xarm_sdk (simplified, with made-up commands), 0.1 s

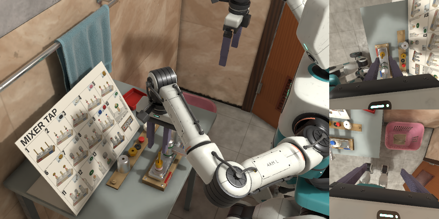R 389 -86 269, 0 0 -100, 0 -100 0, 128. L 451 352 160, 1 0 -100, 100 5 1, 36. Camera 167 950 942, 30 -66 -69, -89 -45 4
right.set_servo_cartesian([388.9, -86.2, 269.1, -179.9, 0.0, 0.0])
right.set_gripper_position(850)
left.set_servo_cartesian([451.1, 351.9, 159.8, 179.4, -0.2, 92.6])
left.set_gripper_position(238)

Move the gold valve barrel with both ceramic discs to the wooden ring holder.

right.set_servo_cartesian([389.1, -86.1, 268.9, -180.0, 0.0, 0.0])
left.set_servo_cartesian([444.4, 353.5, 114.8, 180.0, -0.1, 92.6])
